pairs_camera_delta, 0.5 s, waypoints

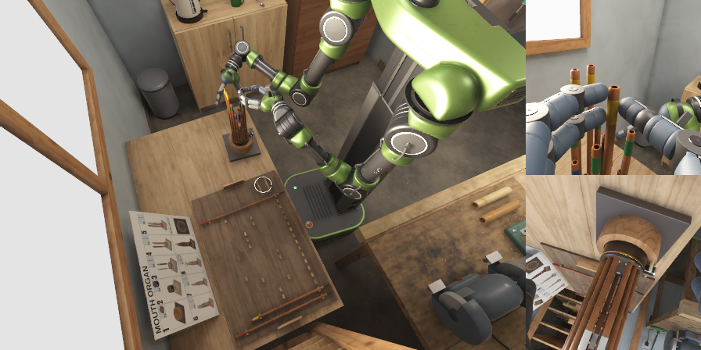R -150 -346 1261, 1 94 35, 82 -21 53, 126, tips 0 -75 146, 12 74 147, -12 74 147. L -72 -315 1006, -89 -39 25, 46 -79 41, 8, tips 0 13 145, 12 -13 146, -12 -12 147. Base. Camera 1911, 0 -45 -90

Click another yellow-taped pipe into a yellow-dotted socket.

R: position x=+0 y=+0 z=+0 rotation rx=+0.1 ry=+0.0 rz=+0.0 thumb thumb_x=+0 thumb_y=+1 thumb_z=+0 index index_x=+0 index_y=+0 index_z=+0 middle middle_x=+0 middle_y=+0 middle_z=+0 | L: position x=-2 y=-27 z=-36 rotation rx=-8.1 ry=+15.7 rz=-8.1 grip=+9 thumb thumb_x=+0 thumb_y=+5 thumb_z=+0 index index_x=+0 index_y=-4 index_z=+0 middle middle_x=+0 middle_y=-4 middle_z=+0 | base forward=+0 left=+0 turn_left=+0.0
